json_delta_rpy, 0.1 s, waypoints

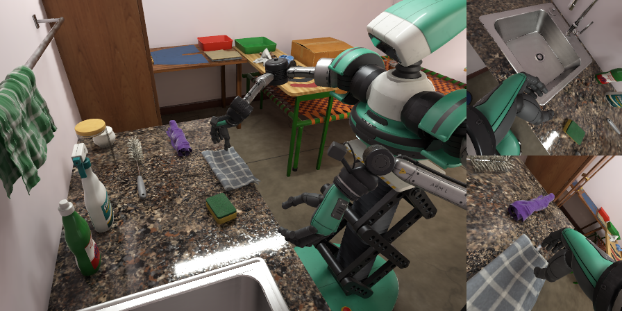R 500 -321 193, 0 -2 -100, 33 -94 2, 50, tips 15 15 124, 21 79 125, 4 80 126, -12 79 121, -27 81 109. L 518 240 343, 48 -66 -57, -42 -75 51, 40, tips 15 -19 125, 21 -74 125, 4 -75 125, -13 -75 121, -27 -77 109. Base. Camera 772 635 826, -26 -78 -57, -95 33 -1

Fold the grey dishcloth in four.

{"right": {"position": {"x": 0.7, "y": -2.2, "z": -1.9}, "rotation": {"roll": 0.4, "pitch": 0.0, "yaw": 12.3}, "thumb": {"thumb_x": 0.1, "thumb_y": 0.2, "thumb_z": 0.0}, "index": {"index_x": 0.0, "index_y": -0.3, "index_z": 0.0}, "middle": {"middle_x": 0.0, "middle_y": -0.4, "middle_z": 0.0}, "ring": {"ring_x": 0.0, "ring_y": -0.3, "ring_z": 0.0}, "little": {"little_x": 0.1, "little_y": 0.2, "little_z": 0.0}}, "left": {"position": {"x": -0.1, "y": 0.1, "z": 0.1}, "rotation": {"roll": -0.2, "pitch": 0.3, "yaw": 0.1}, "thumb": {"thumb_x": 0.1, "thumb_y": 0.2, "thumb_z": 0.0}, "index": {"index_x": 0.0, "index_y": -0.1, "index_z": 0.0}, "middle": {"middle_x": 0.0, "middle_y": -0.1, "middle_z": 0.0}, "ring": {"ring_x": 0.0, "ring_y": -0.1, "ring_z": 0.0}, "little": {"little_x": 0.1, "little_y": -0.2, "little_z": 0.0}}, "base": {"forward": 0.4, "left": -0.1, "turn_left": 0.1}}
